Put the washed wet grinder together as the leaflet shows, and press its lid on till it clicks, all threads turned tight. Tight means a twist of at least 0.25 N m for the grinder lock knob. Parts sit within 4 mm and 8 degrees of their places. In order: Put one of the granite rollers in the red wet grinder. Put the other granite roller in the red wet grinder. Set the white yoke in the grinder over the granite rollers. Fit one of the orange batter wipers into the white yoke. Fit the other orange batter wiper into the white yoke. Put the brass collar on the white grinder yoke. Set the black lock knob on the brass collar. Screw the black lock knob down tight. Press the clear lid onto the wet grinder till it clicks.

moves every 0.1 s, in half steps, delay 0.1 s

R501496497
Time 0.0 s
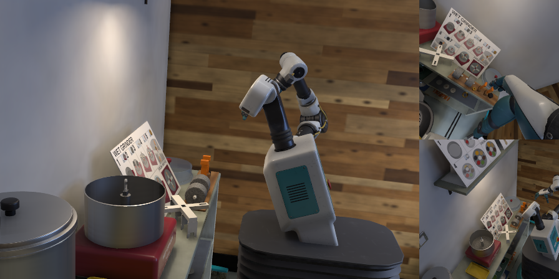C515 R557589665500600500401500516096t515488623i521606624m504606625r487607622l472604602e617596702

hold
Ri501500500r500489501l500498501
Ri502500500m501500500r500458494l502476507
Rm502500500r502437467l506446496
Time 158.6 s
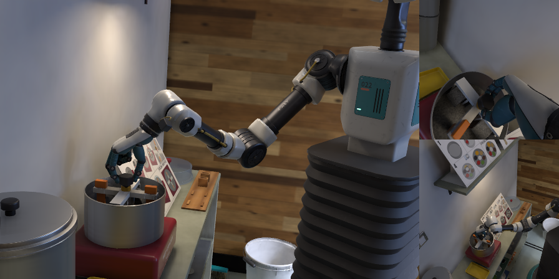C515 R455608538500600499400500500028t515526624i524570625m507567624r490542557l478541552e541594575

R507494498503616500500
R507494498503614500500
R504494498503608500500
R504494498502588501500
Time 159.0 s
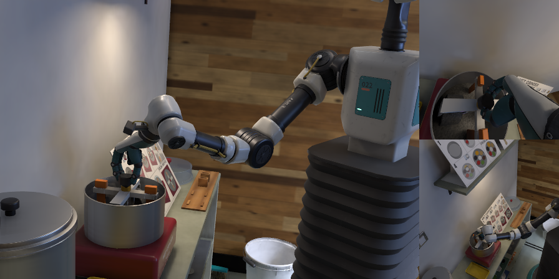C515 R456608537500600499425501566028t515526624i524570625m506567624r490542556l478542551e540586561

R506492499500564500500
R504492501501538498500
hold
hold
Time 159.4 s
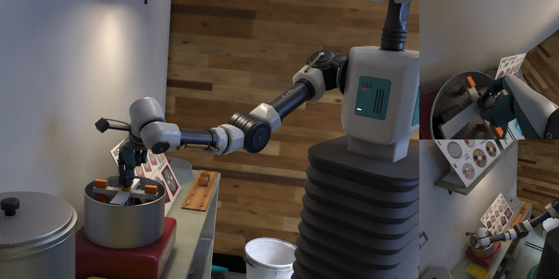C515 R456608537500600500465500594028t516526624i524570625m506566624r490542556l478542551e535572552

hold
Rt502518495i499490498m500493498
R502494501500498500500t500502500i500499500m500499500
R502494501500494500500t500498500i500502500m500502500
R503496503500484500500t500497500i500504500m500504500
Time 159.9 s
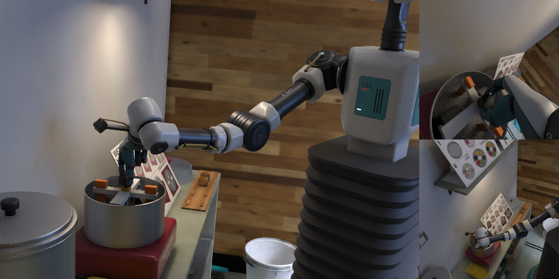C515 R456608537500600500464500593030t516524624i524571625m506567624r490542556l478542551e535573552

R503496503500456500500t500492500i500508500m500508500r500499502l500499501
R502498501500428500500t499492500i500506500m500508501r500499504l501498503
R502498501500408500500t499495500i500502500l501498506
R500498503499396502500t500499500r500499506l500499504
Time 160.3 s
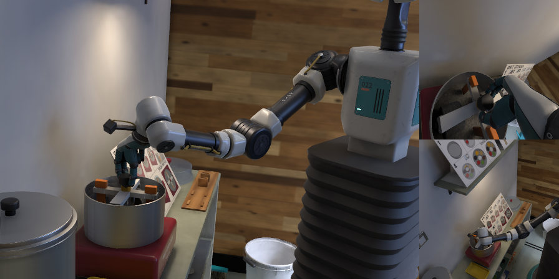C515 R456608537500600500433500574046t515516624i524578625m506576625r490541559l478540553e539585560

R500498503499386502500t500501500l500500502
R499496502500384500500r500499505l500500502
R500496500500382500500r500500502
R500496497500382500500r500500502
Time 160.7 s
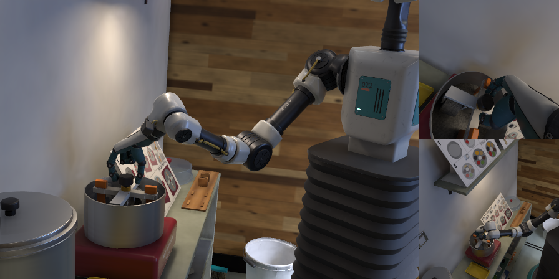C515 R455608538500600500401500514046t515516624i524577625m506577625r490540564l478540557e541593574

R500496497500382500500l501500501
R501496496498384499500
R503496497497386497500l501500501
R501494498497392497500l500499501
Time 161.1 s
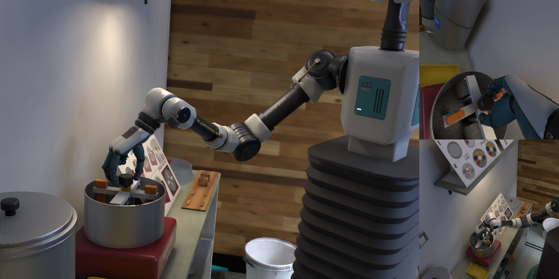C515 R455608537500600502431501428046t515516624i524577625m506577625r490540566l479540559e531588595

R500494497497398497500
R500496497498406499500
R503496497498412499500
R505494497498420499500
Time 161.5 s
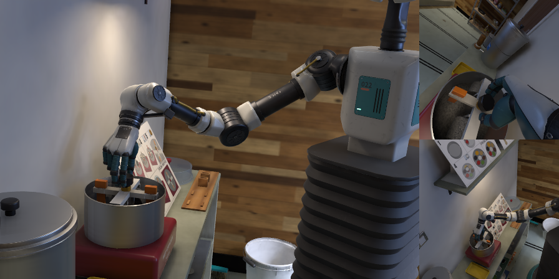C515 R454608536500600501494501400046t515516624i524577625m506577625r490540566l478539559e523576589

R504494498500432500500
R506494499500450500500
R507494501500474500500
hold
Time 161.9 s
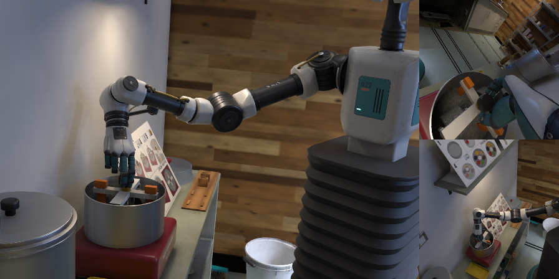C515 R454608536500600500537500407046t515516624i524577625m506577625r490540566l478539559e518564578

hold
hold
Rt500511500i500489500m500489500
R503496500500502500500t500505500i500498500m500498500
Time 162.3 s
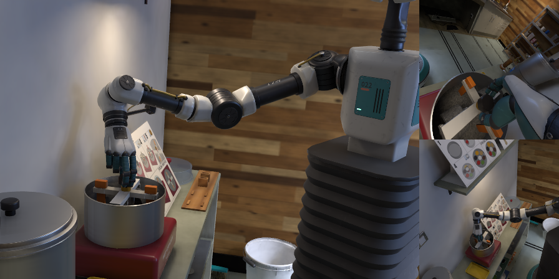C515 R454608536500600500538500407046t515516624i524577625m506577625r490540566l478539559e518564578

Rt501516497i499493499m500493498r500501498l501501498
R506496499499504502500t500502500i500498500m500498500r500501500l501500500
R506496499499508502500t501514497i499491498m500492498r500500499l501500499
R506496499500516500500t502526492i499486496m500488496r500500497l500500498
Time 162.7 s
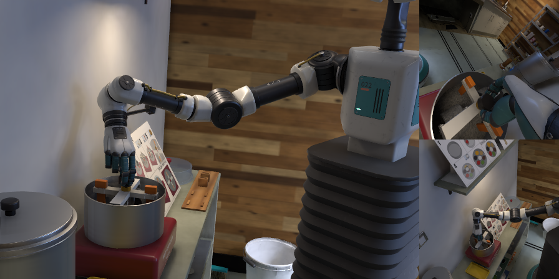C515 R454608536500600500536500407032t515523624i524570625m506569625r490541566l479539559e519566580

R504496501500536500500t503533488i498483495m500486494
R504496501500556500500m499488495r500500497l501500497
R504496501500566500500t505533488i497483495m499487495r500500497l501501498
R504496501500576500500m499486495l501501498
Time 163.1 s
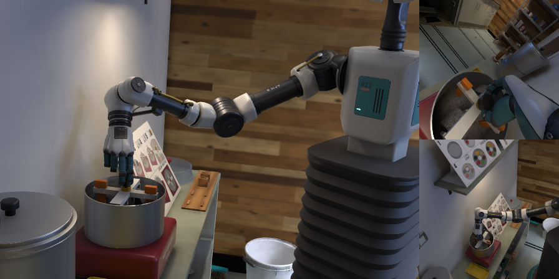C515 R454608536500600500513500401028t513525624i524569625m506566624r490540562l479539556e521573587

R504496501500590500500t507532488r500500497l500500498
R506496502499598502500l500500498
R506496502499604502500m500487495r500501497l500500498
R506496502500608500500
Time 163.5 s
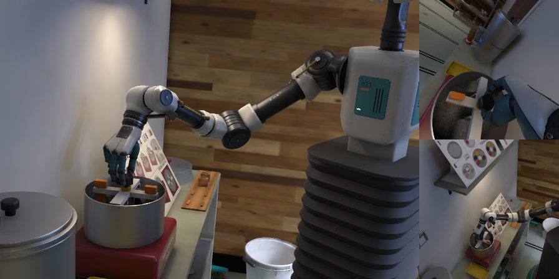C515 R454608537500600500447500415028t514525624i524569625m505566624r490540559l479540553e531588597

R504496501500612500500
R506496499500616500500t506531489r500501499l500501499
R507496501503618500500
R507496501503618500500
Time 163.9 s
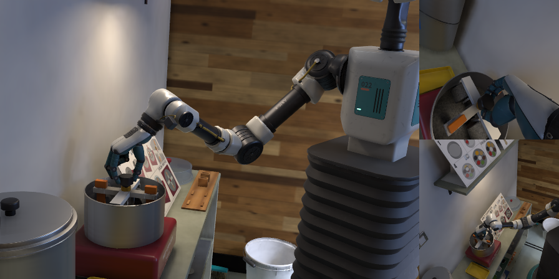C515 R455608537500600499405500469028t515525624i524569625m505566624r490541557l479540552e538594587

R506496499503618500500t505529489i498483495m500488495r499501499l500501499
R507496498501618498500t505528490m500489496
R507496498501614498500i498484496
R507494498503606500500t505529490i498483496
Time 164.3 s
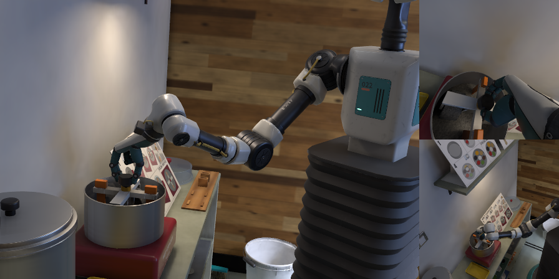C515 R456608537500600499419501558028t515525624i524569625m506566624r490543556l478542551e540586562

R506494499504588498500
R506494499501568498500
R504494501501538498500t504527491i498484495m500490496
R504494501t504525492i498485496
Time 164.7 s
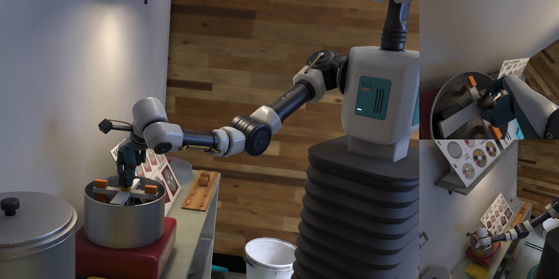C515 R456608537499600500459500591028t516525624i524569626m506566624r490543556l478542551e535575553

Rt504524492m500491497
Ri498486496
Rt503524493
hold
Rt503525492
R503494500
hold
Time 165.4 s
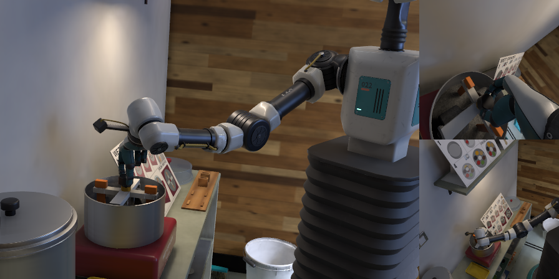C515 R456608537500600500465500594028t516525624i524569626m506566625r490543556l478542551e535572552

Rt504527491i497485495m500490496
hold
hold
Rt502516496i499491498m500494498
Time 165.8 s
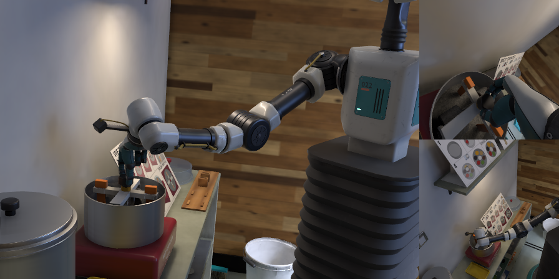C515 R456608537500600500465500594028t516525624i523569625m506566625r490543556l478542551e534572552

R502494501499498502500t500501500i500499500m500499500
R502494501499492502500t500498500i500502500m500502500
R502496501500484500500t500496500i500504500m500504500
R502496501500456500500t500493500i500508500m500509500r500499502l500499501
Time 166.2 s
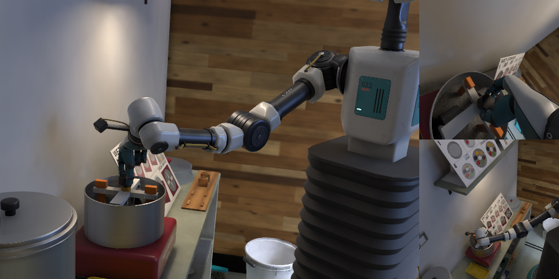C515 R456608537500600500462500592033t516522624i524571625m506568625r490543556l478542551e535574553

R502498501500428500500i500506500m500510500r500499504l500498504
R502498504500408500500t500497500i500503500m500506500l501498506
R502496504500396500500r500499506l501500504
R500496503500388500500i500499500l501500502
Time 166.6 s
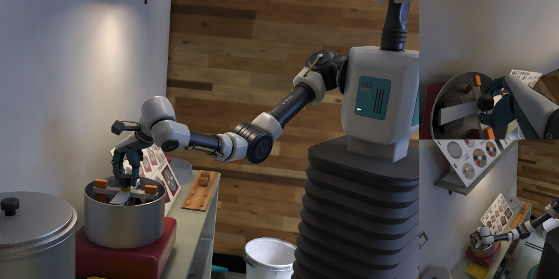C515 R455608537500600500421500561046t516516624i524578625m506577625r490541560l478540555e540588564

R500498500500382500500t499500500r500499505l500500502
R498496499500382500500r500500502
R500496497500382500500r500500502l500500502
R500496497497382500500
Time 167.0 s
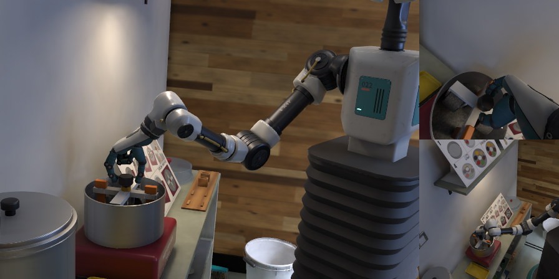C515 R455608537500600501402500482046t515516624i524577625m506577625r490540565l478540558e538594584

R501496498498384499500
R501496498498386499500l501499501
R500496497497394497500
R501494496497398497500
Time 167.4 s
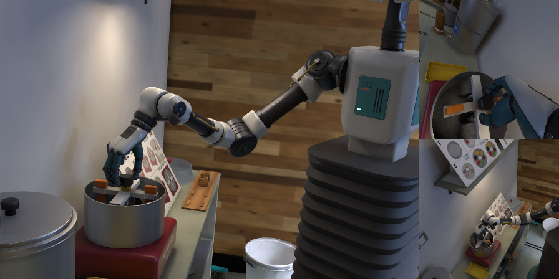C515 R454608537499600501446501416046t515516624i524577625m506577625r490540566l479539559e529585596

R503494497498406499500
R503496497498410499500
R503496497498418499500
R504494498498430499500
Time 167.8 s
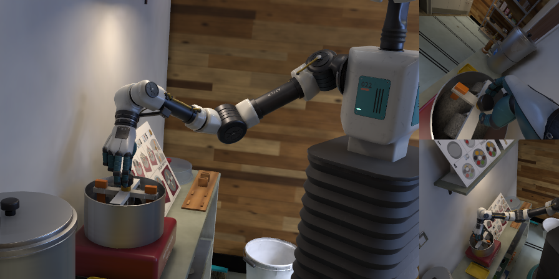C515 R454608536500600500509500400046t515516624i524577625m506577625r490540566l479539559e521572585

R506494499500450500500
R507494501500474500500
hold
hold
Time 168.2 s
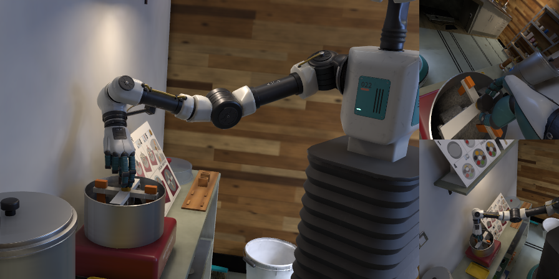C515 R454608536501600500538499407046t515516624i524577625m506577625r490540566l479539559e518563578

hold
hold
hold
R506498499
hold
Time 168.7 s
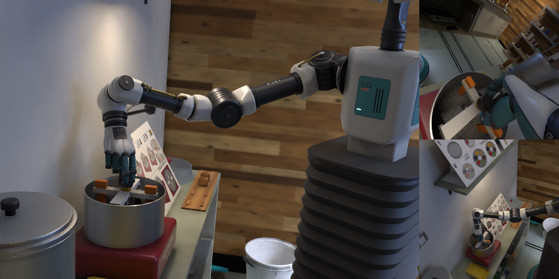C515 R454608536501600500538500407046t515516624i524577625m506577625r490540566l479539559e518563578

hold
hold
Rt500511500i500489500m500490500
Rt500512500m500488500
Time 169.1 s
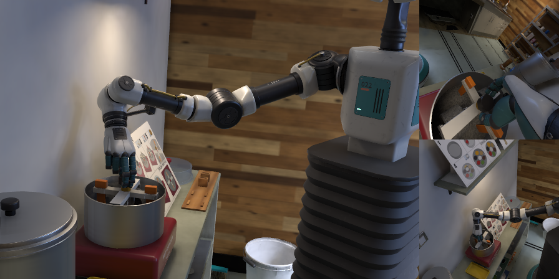C515 R454608536500600500538500407041t515519625i524574626m506575625r490540566l479539559e518564578

R504496501502502501500t500503500i500498500m500499500
R506496499500504500500t501512497i499496498m500498498r500500498l500500499
R506496499499508502500t503525492i498489496m500493496r500500497l500500497
R504494501499516502500t504533488i498485495m500487495l501500497
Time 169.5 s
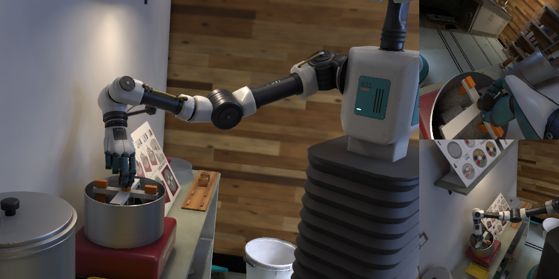C515 R454608536500600500535500406030t514524624i523570625m506568623r490540565l479539558e518565579

R503494500500536500500t504530489r500500497
R503494500500556500500t505532488i498482495m499488496r500500497l501501498
R504494501499566502500l500500498
R506494499499576502500r500500497l500500498
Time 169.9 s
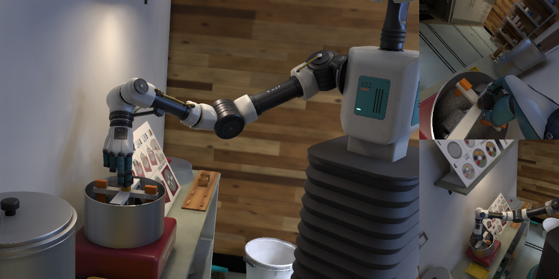C515 R454608537500600500501500400028t513526624i524569625m506567623r490540561l479540555e523577590

R504494501500588500500l500500498
R504494501500598500500r500501497l500501498
R504494501500602500500
R506494499499608502500
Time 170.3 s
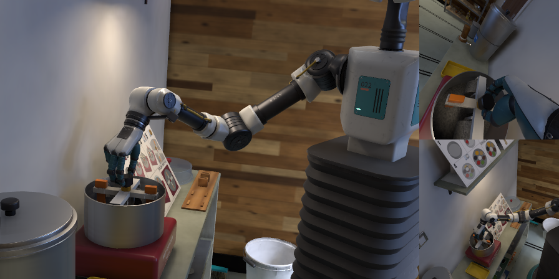C515 R454608537501600500439500421028t513526624i524569625m505567624r490541558l478540553e531588596

R506494499500612500500t507531488r500501498l500501499
R504494501502616501500
R504494501503620500500
R506494499503620500500t506531489m500489496r500501499l500501499
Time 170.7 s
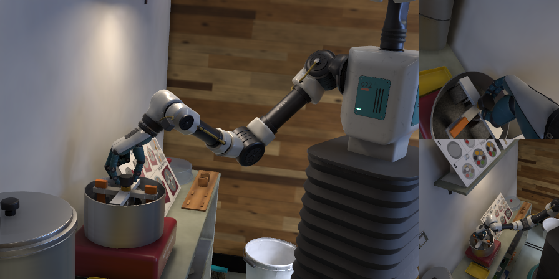C515 R455608537500600499401500490028t514526624i524569625m505567624r490542557l478541552e540594581

R506494499503618500500
R506494499503618500500
R506494499503612500500t506529489i498483495m500490496r499501500
R506494499503606500500t506528490i498484496
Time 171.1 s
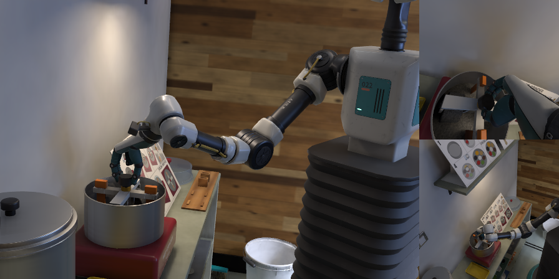C515 R456608537500600499424501565028t513526624i524569625m505567624r490542556l478542551e540586562

R506492499503590500500m500490497
R506492499501566498500
R504492501501538498500
R504492501501516498500t506527491m500491496
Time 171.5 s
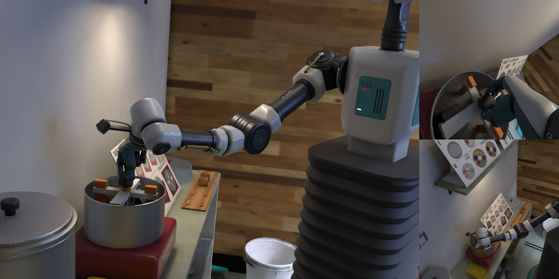C515 R456608537500600500464500593028t514525624i524569625m506567624r489543556l478542551e535573552

Rt506526492i498485496m500491497
R504494501500500500500t505525492m500492497
hold
Rt504520494i498488497m500494498
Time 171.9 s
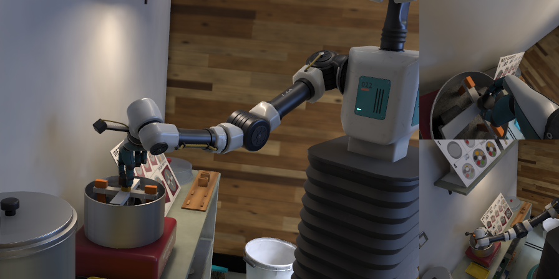C515 R456608537500600500465500594028t515525624i524570626m506567624r489543556l478542551e535572552

Rt501508498i499495499m500498499
R503494500500498500500t500499500i500501500m500501500
R503494500500494500500t500497500i500503500m500503500
R504496501500486500500t500496500i500505500m500505500
R503496503500458500500t500491500i500508500m500510501r500500503l500499501
R500498503500430500500t500493500i500504500m500507501r500500504l501498505
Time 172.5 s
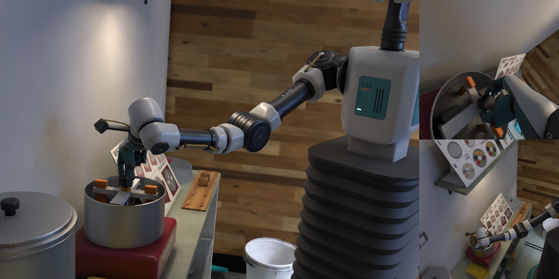C515 R456608537500600500458500591037t515521624i524574626m506571624r489543556l478542551e536577554

R500498503500410500500t500497500r500499503l500499503
R500496503500398500500r501498506l501499505
R500496503500388500500l501499504
R499496502500384500500r500500503
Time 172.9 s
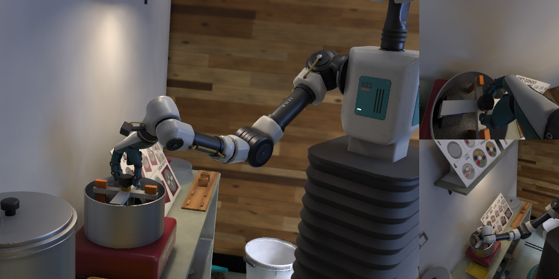C515 R455608537500600500411500545046t514516624i524577626m506577625r490541563l478540556e541591568

R500498500500384500500r500500502l500500502
R501496498498384499500
R500496497498382499500l500500501
R500496497498382499500r500499501
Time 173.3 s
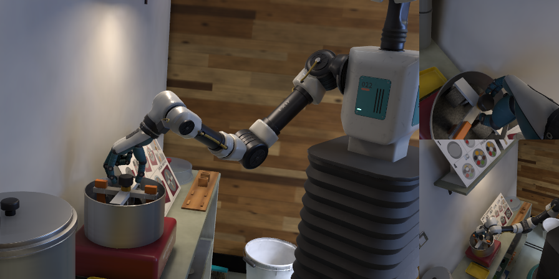C515 R455608537500600501403500475046t514516624i524577626m506577625r490541565l478539559e539594584

R500496497498386499500m501500500
R500496497497392497500
R503494497497398497500
R503494497497404497500
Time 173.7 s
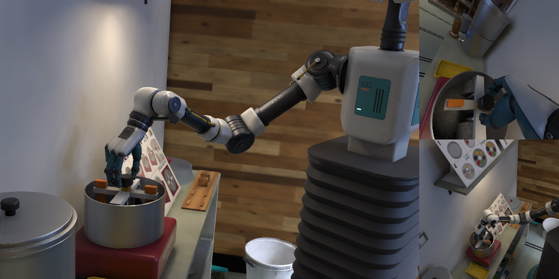C515 R454608537500600501460501408046t514516624i524577626m507577625r490540566l478539559e527583595

R501494498498410499500
R503496497498418499500
R504496498498430499500
R507494498500448500500
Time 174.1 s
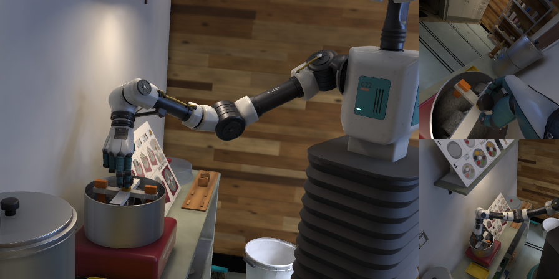C515 R454608536500600500521500402046t514516624i524577626m507577625r490540566l478539559e519569582

R507494501499472502500
R507494501
hold
hold
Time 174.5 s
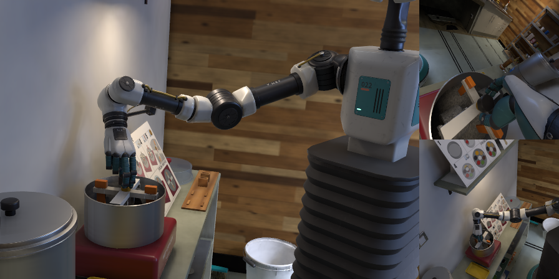C515 R454608536500600499538499407046t514516624i524577626m507577625r490540566l478539559e518564578

Rt501510500i500490500m500491500
Rt501512500i500487500m500488500
R504496501502502501500t500511500i500487500m500488500
R504496501500504500500t500502499i499499499m500501499
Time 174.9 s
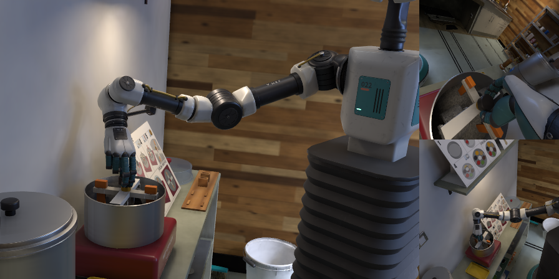C515 R454608536500600500538500407031t515522625i524569626m507568625r490540566l478539559e518564578

R504496501500508500500t501515496i498494497m499498498r500500498l501500499
R504496501500516500500t502524492i498490496m499493496r500500497l501500497
R503496500500536500500t503522494r500500497
R503494500500554500500t504525493i498485496m500490497r500500497l501500497
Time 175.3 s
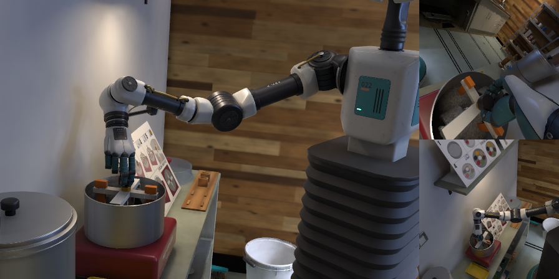C515 R454608536500600500532500405029t514524624i524569625m506567624r490540565l479539558e519567581

R504494501500566500500t505529490i498483495m500488496r500500497
R504494501500578500500t504524493i498486496m500491497r500500497l500500498
R504494501499590502500r500500497l500500498
R506496502499598502500t506528491i497485496m499490496r500500497l500500498
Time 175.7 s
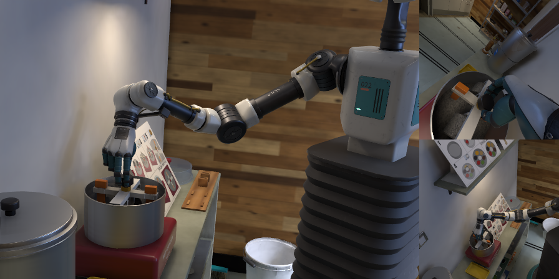C515 R454608536500600501479501402028t513524624i525568625m506566624r491540560l479539554e527582595

R506496502500604500500t507531489i497483495m499488495l500501498
R504494501500592500500t508533488i497482495m499487495r499501498
R504494501500568500500t509532488l500501499
R504494501502542501500r500501499l500501499
